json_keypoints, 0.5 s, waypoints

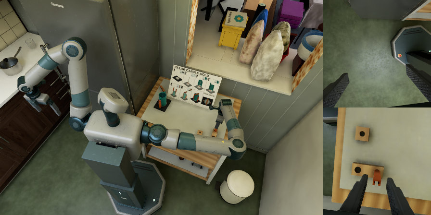R 415 -617 124, 0 0 -100, 98 -19 -1, 42. L 98 477 423, 1 0 -100, 0 -100 0, 128. Base. Camera -444 -397 1445, 57 14 -81, 22 -98 -2
{"right": {"points": [415.3, -617.5, 244.4, 384.2, -611.1, 124.6, 445.4, -622.8, 124.2]}, "left": {"points": [97.3, 477.2, 542.8, 98.0, 403.3, 422.7, 98.0, 551.3, 422.9]}, "base": [0.0, 0.0, 0.000]}

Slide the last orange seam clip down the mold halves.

{"right": {"points": [414.6, -617.5, 210.8, 383.7, -611.2, 90.9, 444.9, -622.8, 90.7]}, "left": {"points": [97.5, 477.1, 542.8, 98.1, 403.1, 422.8, 98.2, 551.1, 422.9]}, "base": [0.0, 0.1, 0.000]}
